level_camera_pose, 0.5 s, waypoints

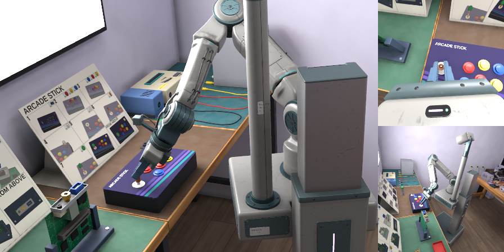R -220 772 1333, -62 78 10, 15 -1 99, 13. Base. Camera 867, -4 43 90, 100 9 0
R445693583438578510515499599013 B500500500

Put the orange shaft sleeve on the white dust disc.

R445695583438578510515499599028
